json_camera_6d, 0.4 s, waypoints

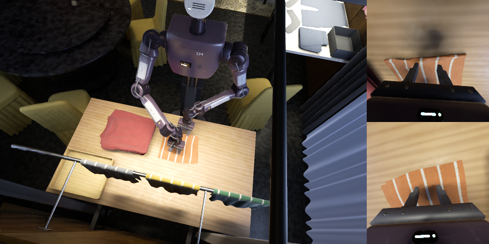R -54 202 1477, -7 63 77, -94 -30 17, 45. L 5 77 1545, -15 64 76, 93 35 -11, 48. Base. Camera 2265, 4 -45 -89
{"right": {"position": [-0.054, 0.202, 1.477], "rotation": [-0.340, 0.714, -0.612, -0.938, -0.303, 0.167], "gripper": 0.045}, "left": {"position": [0.005, 0.077, 1.545], "rotation": [0.336, -0.688, 0.644, 0.930, 0.351, -0.110], "gripper": 0.048}, "base": [0.000, 0.000, 0.000]}

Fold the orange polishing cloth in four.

{"right": {"position": [-0.039, 0.234, 1.473], "rotation": [-0.141, 0.806, -0.575, -0.988, -0.148, 0.034], "gripper": 0.048}, "left": {"position": [-0.015, 0.090, 1.548], "rotation": [0.135, -0.789, 0.600, 0.989, 0.148, -0.028], "gripper": 0.048}, "base": [0.000, 0.000, 0.000]}
